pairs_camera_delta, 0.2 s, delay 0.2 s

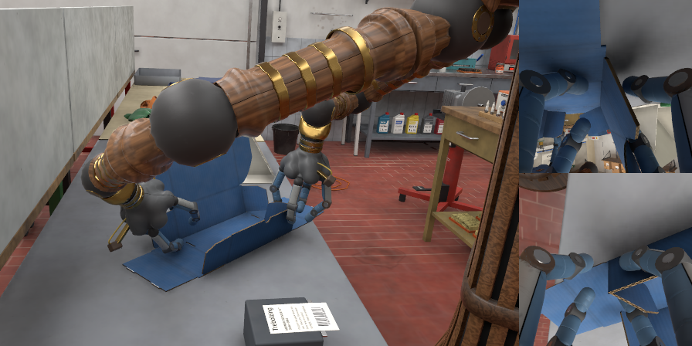R 98 102 1256, -15 90 40, -93 -27 26, 50, tips 0 -34 179, 36 1 180, 1 35 179, -34 0 179. L -206 131 1170, 37 44 82, -91 35 22, 64, tips 0 42 178, 42 0 179, 0 -42 179, -42 0 179. Base. Camera 558, 6 -94 -33

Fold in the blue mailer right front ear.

R: position x=+49 y=-21 z=+37 rotation rx=+3.0 ry=-0.9 rz=+3.0 grip=-2 thumb thumb_x=+0 thumb_y=+0 thumb_z=+0 index index_x=-2 index_y=+0 index_z=-1 middle middle_x=+0 middle_y=-2 middle_z=+0 ring ring_x=+0 ring_y=+0 ring_z=+0 | L: position x=+0 y=+10 z=+3 rotation rx=+1.3 ry=+0.0 rz=+1.0 grip=-1 thumb thumb_x=+0 thumb_y=+0 thumb_z=+0 index index_x=+35 index_y=+22 index_z=+3 middle middle_x=+0 middle_y=+0 middle_z=+0 ring ring_x=+1 ring_y=-5 ring_z=+0 | base forward=+0 left=+0 turn_left=+0.0
